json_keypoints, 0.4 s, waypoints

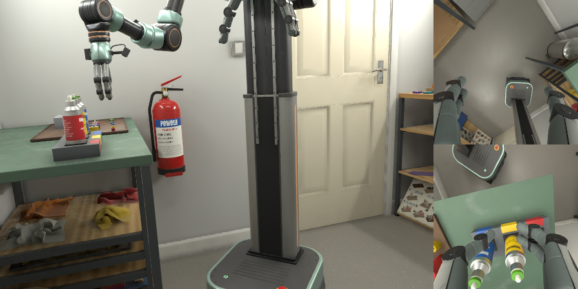R 507 -285 1020, 0 1 -100, 81 58 1, 36, tips 0 -27 146, 12 26 147, -12 26 146. L 596 234 1134, 0 0 -100, 0 -100 0, 126, tips 0 75 145, 12 -74 147, -12 -74 147. Base. Camera 1282 506 1058, -86 -48 -20, -47 88 -6
{"right": {"points": [507.3, -286.5, 1139.9, 484.6, -301.0, 1019.7, 529.8, -268.5, 1020.1], "thumb": [0.0, -26.9, 145.7], "index": [11.5, 25.9, 146.8], "middle": [-11.5, 25.8, 146.4]}, "left": {"points": [596.4, 233.6, 1254.4, 596.0, 160.5, 1134.4, 596.1, 306.6, 1134.3], "thumb": [0.0, 75.1, 145.5], "index": [11.5, -74.1, 146.5], "middle": [-11.5, -74.1, 146.5]}, "base": [0.0, 0.0, 0.000]}

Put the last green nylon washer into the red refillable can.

{"right": {"points": [411.0, -397.0, 1109.0, 385.8, -408.2, 989.0, 435.1, -382.9, 989.0], "thumb": [0.0, -27.0, 145.7], "index": [11.5, 26.0, 146.7], "middle": [-11.5, 25.9, 146.4]}, "left": {"points": [596.0, 232.8, 1254.8, 595.8, 159.7, 1134.9, 595.8, 305.8, 1134.7]}, "base": [0.0, -0.1, 0.000]}
